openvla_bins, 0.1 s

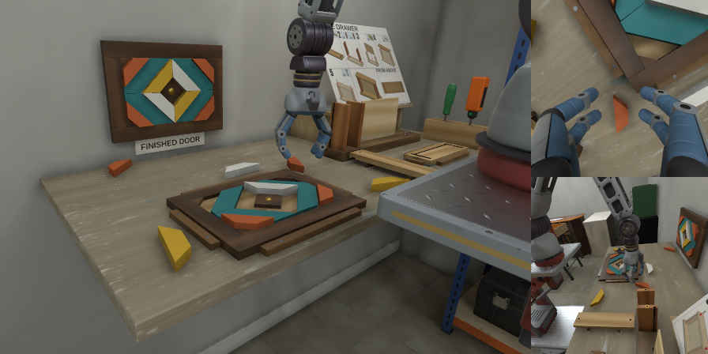R 85 -63 839, -4 94 34, -99 1 -15, 58, tips 19 -37 146, 18 37 147, -18 37 146, -18 -36 146. Camera 287, 4 -94 -34

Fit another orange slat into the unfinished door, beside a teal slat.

126 128 137 128 125 127 117 128 128 128 128 128 128 128 128 128 128 128 128
